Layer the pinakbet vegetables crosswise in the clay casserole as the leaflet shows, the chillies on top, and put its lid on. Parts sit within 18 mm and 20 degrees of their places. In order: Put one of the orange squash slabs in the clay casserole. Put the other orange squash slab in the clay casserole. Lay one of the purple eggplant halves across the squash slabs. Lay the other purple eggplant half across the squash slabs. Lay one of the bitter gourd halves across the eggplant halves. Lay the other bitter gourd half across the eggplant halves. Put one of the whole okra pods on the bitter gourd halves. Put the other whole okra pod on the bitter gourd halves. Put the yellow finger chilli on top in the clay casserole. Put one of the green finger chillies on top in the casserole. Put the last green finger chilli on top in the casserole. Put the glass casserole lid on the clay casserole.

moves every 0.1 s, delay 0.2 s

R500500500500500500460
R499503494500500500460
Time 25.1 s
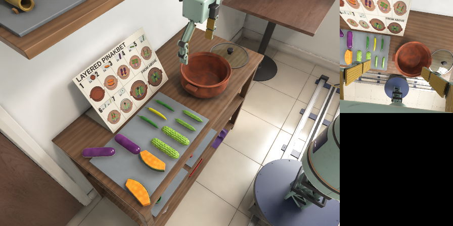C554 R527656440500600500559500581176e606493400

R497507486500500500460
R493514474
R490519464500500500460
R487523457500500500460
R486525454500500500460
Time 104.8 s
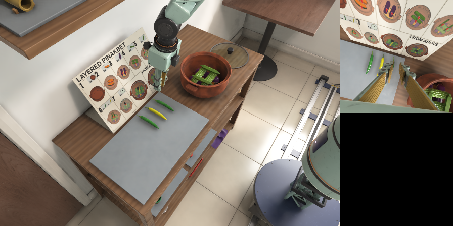C554 R486700432485599509546499589023e569523401

R473524483
R484519490
R492513495500499502500
R497507499
hold
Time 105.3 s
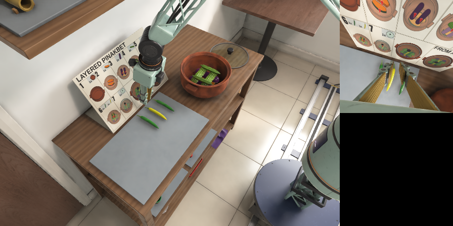C554 R472712423483598509545499589023e556536395

hold
hold
hold
R501508499
R501516498
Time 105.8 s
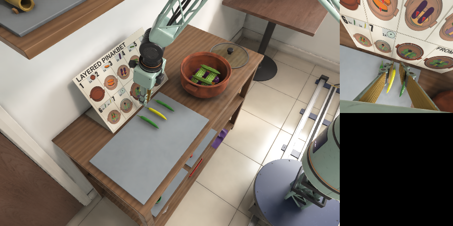C554 R471712423482598509545500589023e556536396

R500522498
R500520499
R500514500
R500509500500500501477
R500505500
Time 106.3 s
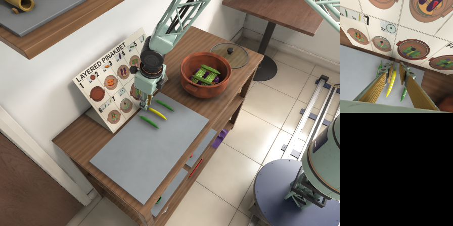C554 R471721422482598509545500589023e552542396

hold
hold
hold
hold
hold
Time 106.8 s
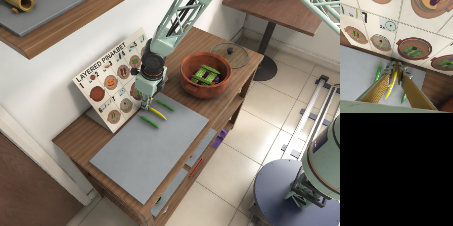C554 R471722422481598509545500589006e552543397

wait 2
R501491501
R502479502
R507464505
R511456509
R519454516
R527458521500499499500
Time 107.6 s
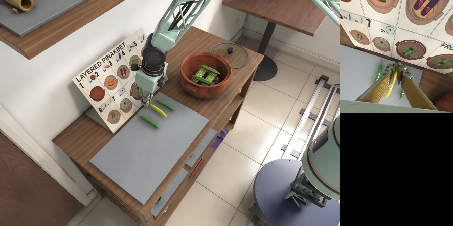C554 R473715423480598509545500589006e556537396

R533466527
R538473530
R540481533499499498500
R543487534
R543492535
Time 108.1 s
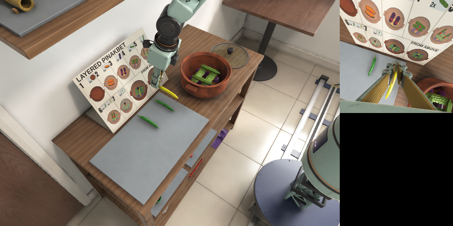C554 R489694436479597509544501590006e575517403

R544495535
R544497536
R544500536501499498500
R544501535
R543502534
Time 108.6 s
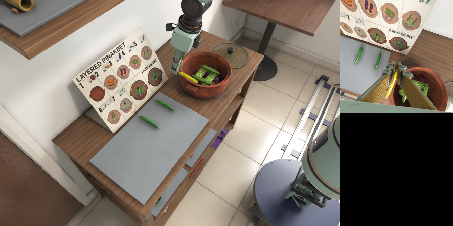C554 R511690454480598508543501590006e589511415

R538503531
R532503525
R521502517
R513501510
R506502505
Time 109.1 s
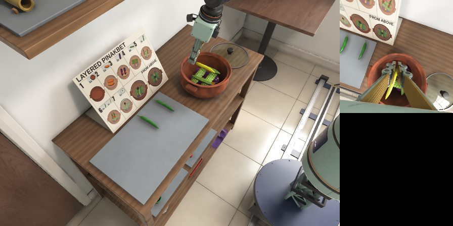C554 R530691469480598508542501591006e598509425

R502501502
R500500500500500500500
hold
R500500500
hold
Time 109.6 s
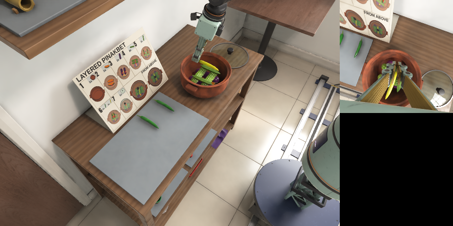C554 R533692471481598509542500591006e598509426

R500501500
R499507499500499500500
R498515498500498500500
R497524498500497500500
R498528498500496500500
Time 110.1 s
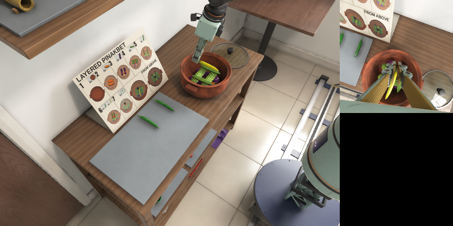C554 R532693471481598508541500591006e598510426

R499527499
R500522500
R500514500
R500508500500500500510
R500504499500500500506
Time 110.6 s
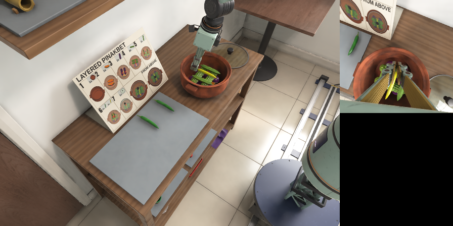C554 R532707471481598508537500593006e590519432

hold
R500501500
hold
hold
hold
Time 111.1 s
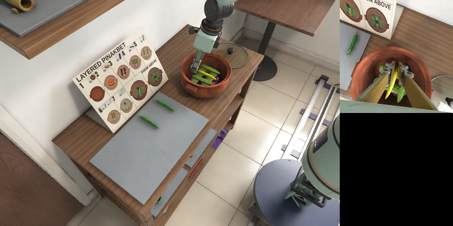C554 R532708470481598507537500593012e590519432

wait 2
R498489499
R495478496
R484467488
R472466481500501500512
R461470473
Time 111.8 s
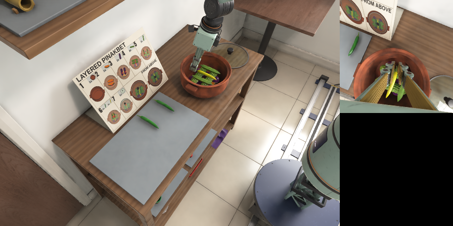C554 R530702469480598508537500593012e592515428

R456478470500502500500
R452492468500502500500
R451503466500502500500
R451513467500502501500
R454520468499502501500
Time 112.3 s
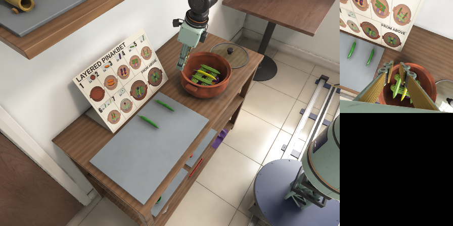C554 R512691457481598509540500592024e587512415

R456528470499502501500
R458532471500502502500
R464533474
R472531480
R483525488
